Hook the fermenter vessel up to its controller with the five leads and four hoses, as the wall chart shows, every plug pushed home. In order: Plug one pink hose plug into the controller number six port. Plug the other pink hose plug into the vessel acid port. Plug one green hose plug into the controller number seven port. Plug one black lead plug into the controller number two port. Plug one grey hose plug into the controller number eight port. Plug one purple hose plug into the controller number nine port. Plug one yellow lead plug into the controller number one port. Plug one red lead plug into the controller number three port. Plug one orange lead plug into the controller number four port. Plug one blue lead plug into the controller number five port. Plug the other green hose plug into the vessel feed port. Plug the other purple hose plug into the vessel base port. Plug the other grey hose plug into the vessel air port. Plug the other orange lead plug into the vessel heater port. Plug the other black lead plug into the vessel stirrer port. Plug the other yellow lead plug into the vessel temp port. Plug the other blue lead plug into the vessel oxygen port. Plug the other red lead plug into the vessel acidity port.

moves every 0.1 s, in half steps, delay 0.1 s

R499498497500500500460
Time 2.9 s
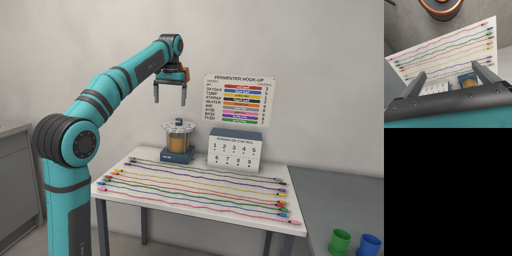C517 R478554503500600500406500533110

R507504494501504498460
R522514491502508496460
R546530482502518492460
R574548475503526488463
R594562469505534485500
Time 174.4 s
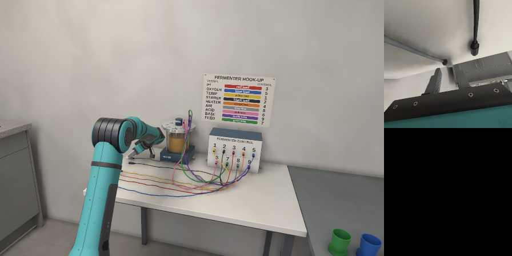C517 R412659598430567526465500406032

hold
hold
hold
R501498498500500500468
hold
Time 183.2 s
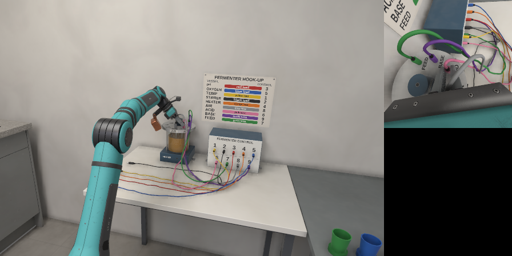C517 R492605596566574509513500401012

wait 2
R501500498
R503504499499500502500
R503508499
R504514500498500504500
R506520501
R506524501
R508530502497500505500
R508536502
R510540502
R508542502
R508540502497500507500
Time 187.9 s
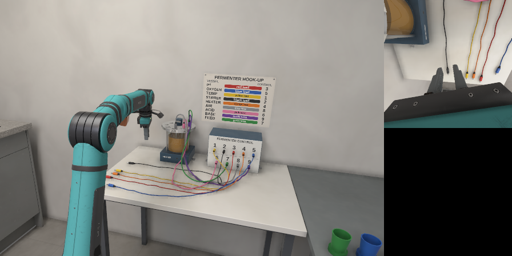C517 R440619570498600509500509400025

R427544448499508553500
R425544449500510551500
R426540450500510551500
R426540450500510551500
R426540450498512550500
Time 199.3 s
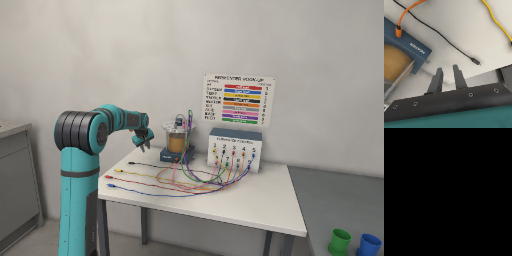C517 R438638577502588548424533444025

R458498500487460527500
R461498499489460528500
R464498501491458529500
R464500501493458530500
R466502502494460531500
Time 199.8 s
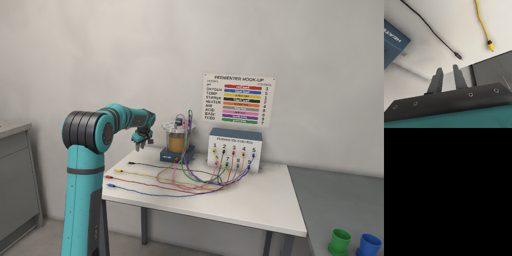C517 R429638577474589537439515422025

R468504502496460531500
R470506503499460530500
R470508503501460531500
R471516504502462532500
R473522505502462532500
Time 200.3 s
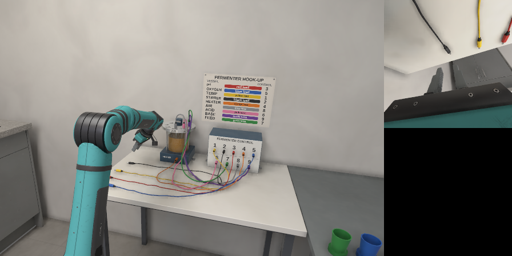C517 R422639578447582524462502407025

R474538508503466530500
R477550507505470527500
R484554506504478520500
R491548505503488512500
R496530503
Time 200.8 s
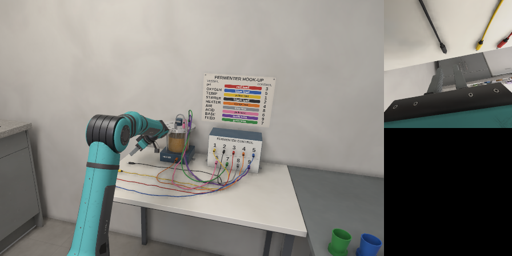C517 R417647580428569511484500401025

R499514502501498503500
hold
R501500498
hold
hold
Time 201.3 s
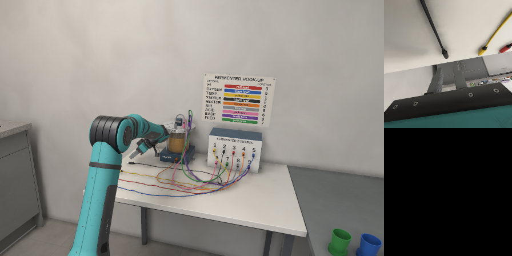C517 R417651581426567510487500401025

R501510498
R501524498
R501540498
R499546497
R499542497
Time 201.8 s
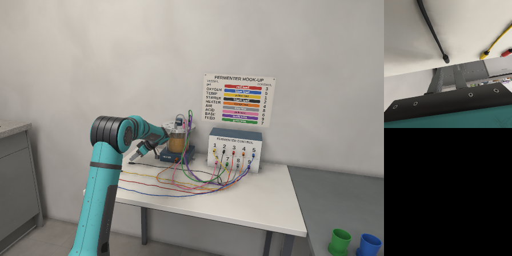C517 R417656581426567510487500401025

R499532497
R500518500
hold
hold
hold
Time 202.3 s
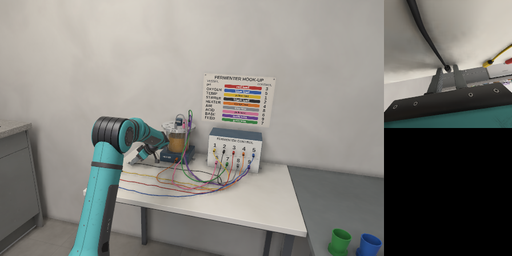C517 R417661581426567510487500401025

hold
R501498498500500500475
hold
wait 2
R500488496
R499472493
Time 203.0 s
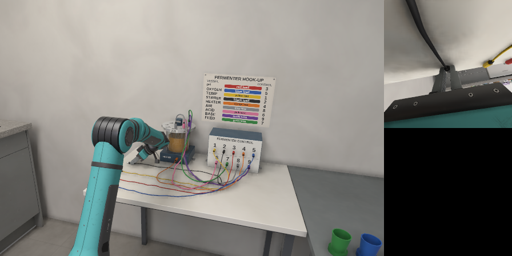C517 R417662581426567510487500401011

R500444487501500498500
R501414483501498494500
R508390479502496486500
R517378477505494476500
R528382478506492468500
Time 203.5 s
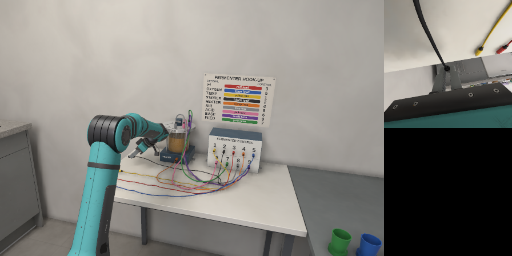C517 R417648578429570509488501401011

R539392483508490460500
R545408490509490458500
R551420495508490455500
R555428502509490453500
R559430506507490452500
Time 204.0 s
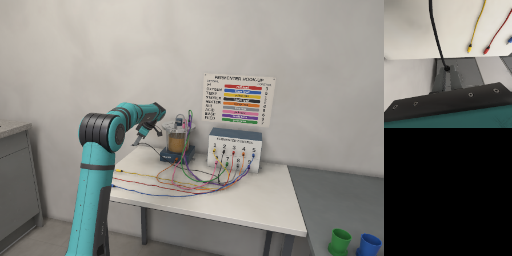C517 R425628576451586510496509400011

R561430511507490452500
R566430516507490452500
R568432521505490452500
R570432524505492452500
R572432530503492453500
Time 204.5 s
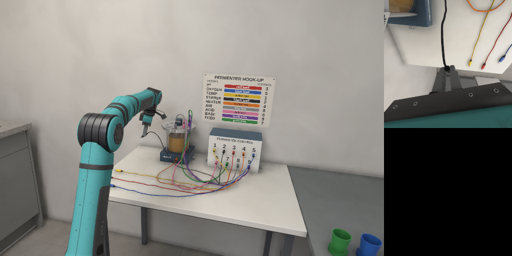C517 R438615579481598511507513401011

R575432533503492453500
R576430536501492452500
R577430539501492452500
R577430543499494451500
R577430548499494451500
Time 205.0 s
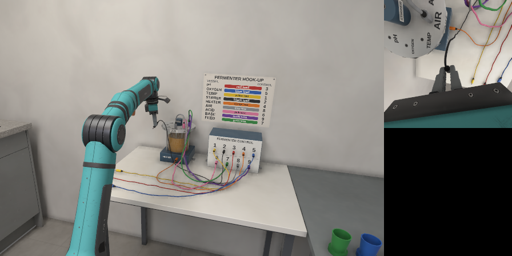C517 R453601587513598512517510402011

R579430553499494451500
R582428556497496450500
R585430563497498450500
R587436568499502451500
R586454572500504453500
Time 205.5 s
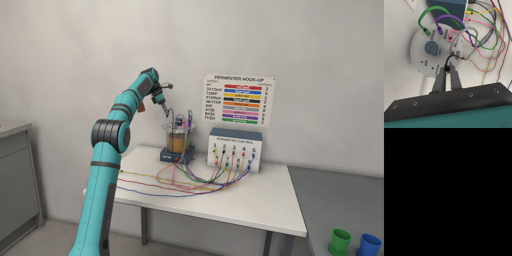C517 R469587598544589511521501402011

R580482569504506458500
R565508559505504467500
R543526540507504477500
R523526522
R510518507504500495500
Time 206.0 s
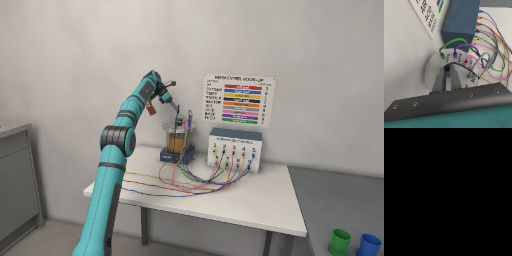C517 R483586610565575511518499402011

R505508503
hold
hold
hold
hold
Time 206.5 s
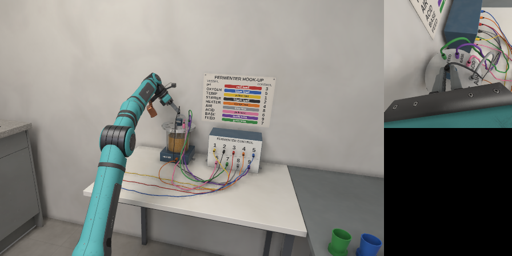C517 R483588611566575512518500402011

hold
R502504496501500498500
R502512496
R502516496
R502516496
R502516496
R502514496
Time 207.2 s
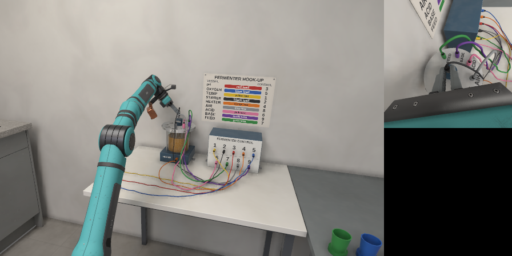C517 R484591611566574512518500402011

R502510496
hold
hold
hold
R502504496
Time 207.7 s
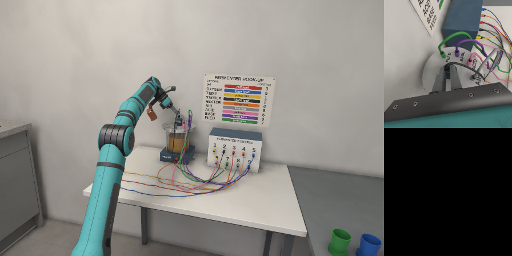C517 R484593611567574513518500402011

R502508496
R504514497
R505518498498500504500
R506524501
R508530502496500505500
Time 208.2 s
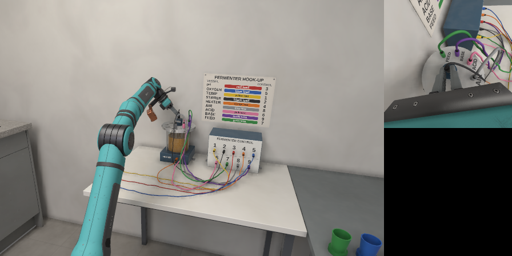C517 R484594611566574513519501402011

R508534502
R508536502497500505500
hold
hold
hold
R504516500498502504500
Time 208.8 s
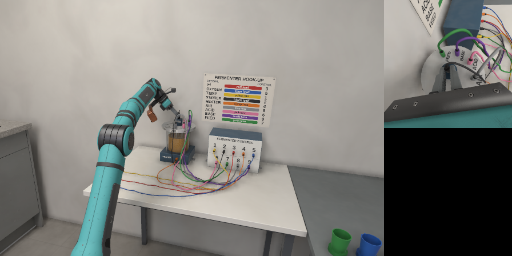C517 R484595611566574513519500402011

R501498498499502502500
R501494498500502500500
R501492498
R502492496
hold
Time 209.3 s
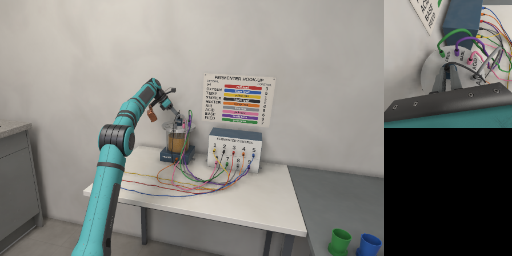C517 R484595611566574511518499402011

hold
R502492496502500501513
hold
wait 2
R494492495
R479482492499498502500
